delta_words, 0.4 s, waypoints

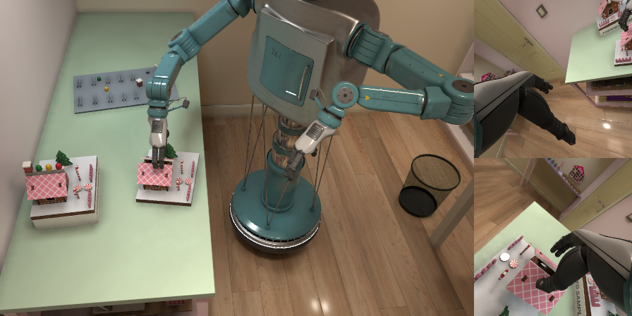R -190 1021 942, 0 100 0, -6 0 -100, 65, tips 15 7 124, 21 87 125, 4 87 125. L 226 849 776, 0 100 0, 69 0 73, 96, tips 15 12 123, 21 -106 124, 4 -106 125. Base. Camera 1162, 4 73 68, 100 -6 0

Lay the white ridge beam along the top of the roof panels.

R up 17 tipaway 0 open 1t500500500i500500500m500500500
